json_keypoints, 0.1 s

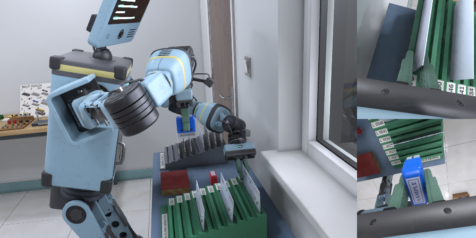R 322 -269 370, 1 2 -100, -1 -100 -2, 26. L 523 -180 130, 0 -71 -71, -100 0 0, 12. Base. Camera 260 -1280 681, 4 96 -27, 99 -6 -8
{"right": {"points": [320.8, -271.3, 490.1, 321.7, -246.4, 370.5, 321.3, -292.5, 369.8]}, "left": {"points": [522.8, -94.9, 214.8, 506.7, -179.9, 130.1, 539.0, -179.9, 130.2]}, "base": [0.0, 0.0, 0.000]}

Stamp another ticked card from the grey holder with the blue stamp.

{"right": {"points": [320.7, -271.3, 490.4, 321.5, -259.3, 370.5, 321.4, -279.5, 370.2]}, "left": {"points": [522.9, -87.7, 225.4, 506.8, -172.7, 140.6, 539.1, -172.7, 140.7]}, "base": [-0.1, 0.0, 0.000]}
